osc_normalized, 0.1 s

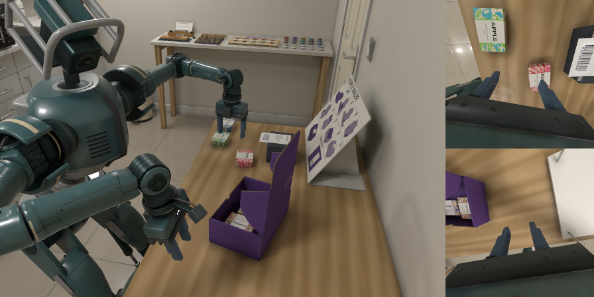R 434 -223 147, 17 19 -97, 5 -98 -18, 40. L 347 410 99, 2 -1 -100, 99 -15 2, 81. Base. Camera 688 -717 706, -27 82 -50, 95 32 1

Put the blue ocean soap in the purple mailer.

[0.000, 0.000, 0.000, 0.000, 0.000, 0.000, 0.27, -0.065, 0.156, -0.018, 0.004, 0.003, 0.027, -0.48, 0.000, 0.000, 0.000]
